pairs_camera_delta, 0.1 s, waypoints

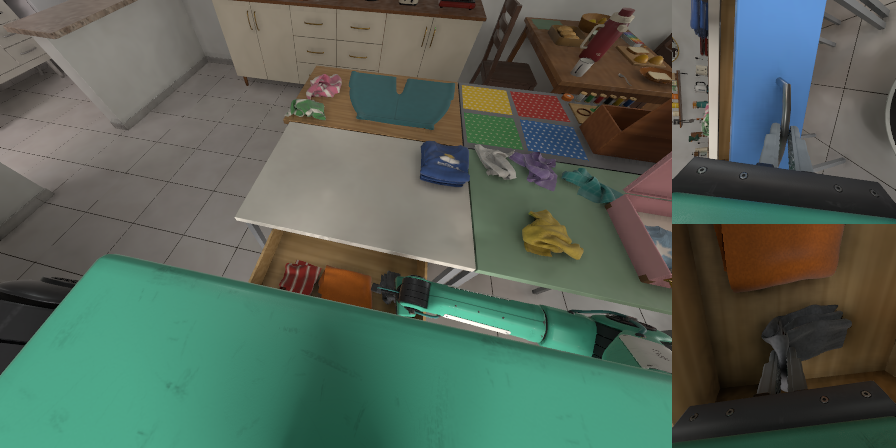R 210 254 766, 4 37 93, 4 -93 37, 9. L -32 341 713, 32 -46 83, -15 84 52, 12. Base. Head 12 58. Camera 1504, 0 -53 -85

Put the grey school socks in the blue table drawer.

R: position x=+0 y=+0 z=+0 rotation rx=+0.4 ry=+0.0 rz=-0.1 grip=+21 | L: position x=+1 y=+0 z=+0 rotation rx=-0.3 ry=+0.3 rz=+1.2 grip=-12 | base forward=+1 left=+0 turn_left=+0.0 | head pan=-0.3 tilt=+0.0
